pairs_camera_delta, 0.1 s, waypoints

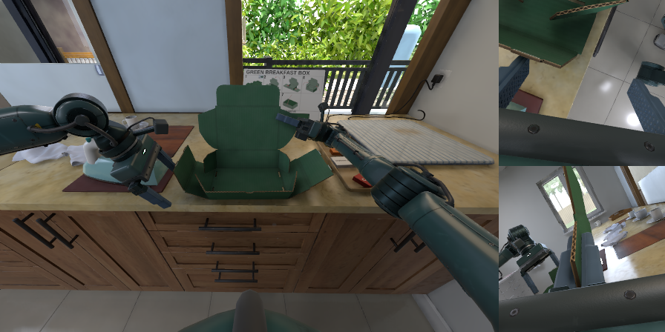R 100 -162 551, -94 -30 -14, -4 -33 94, 2. L -204 45 422, 34 62 70, 15 70 -70, 108. Base. Head 0 36. Camera 1267, 0 -81 -59

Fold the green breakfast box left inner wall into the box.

R: position x=+0 y=+4 z=-9 rotation rx=+3.3 ry=-0.2 rz=+0.2 grip=-2 | L: position x=+54 y=-1 z=+11 rotation rx=+2.4 ry=-8.7 rz=-5.0 | base forward=-1 left=+0 turn_left=+0.0
